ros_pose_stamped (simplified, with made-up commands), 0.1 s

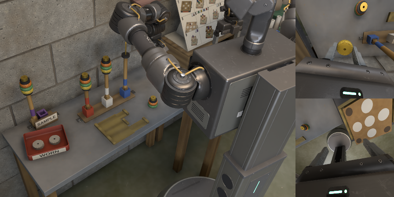R 358 -199 1045, 0 0 -100, 0 -100 0, 110. L 553 59 882, 1 -1 -100, 8 100 0, 46. Base. Camera -554 767 1850, 62 -39 -68, -49 -87 6
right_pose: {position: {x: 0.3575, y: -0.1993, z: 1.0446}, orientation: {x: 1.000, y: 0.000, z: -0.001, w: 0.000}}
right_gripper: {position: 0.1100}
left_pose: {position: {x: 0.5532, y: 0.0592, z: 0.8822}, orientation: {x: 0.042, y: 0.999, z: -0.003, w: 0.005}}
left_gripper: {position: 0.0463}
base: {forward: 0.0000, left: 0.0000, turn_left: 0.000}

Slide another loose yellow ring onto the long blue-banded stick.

right_pose: {position: {x: 0.3576, y: -0.1992, z: 1.0458}, orientation: {x: 1.000, y: 0.000, z: 0.000, w: 0.000}}
left_pose: {position: {x: 0.5552, y: 0.0666, z: 0.9440}, orientation: {x: 0.042, y: 0.999, z: 0.001, w: 0.002}}
left_gripper: {position: 0.0385}
base: {forward: 0.0001, left: 0.0000, turn_left: 0.000}
